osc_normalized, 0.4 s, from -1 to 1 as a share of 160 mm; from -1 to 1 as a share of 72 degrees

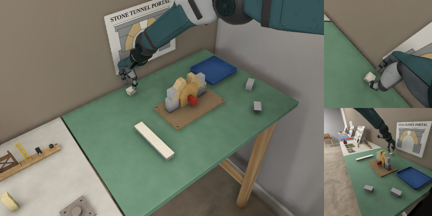R 712 -364 49, 0 1 -100, 86 -51 0, 23, tips 15 20 124, 15 73 125, 7 44 74. Base. Camera 360 356 655, 22 -69 -69, -97 -25 -5

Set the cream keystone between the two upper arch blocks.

[0.003, 0.004, -0.029, 0.000, 0.000, 0.000, 0.51, 0.000, 0.000, 0.000, 0.000, 0.000, 0.000, 0.000, 0.000, 0.000, 0.000, 0.000, 0.000]
